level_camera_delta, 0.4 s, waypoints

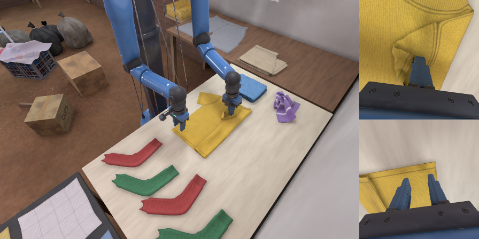R -16 754 555, 1 100 0, -69 0 72, 37. L 286 796 678, 15 98 -14, 68 -21 -70, 0. Base. Camera 1566, -1 78 62, 100 2 0

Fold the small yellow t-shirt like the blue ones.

R500500500 L499501501499500500500 B500500500
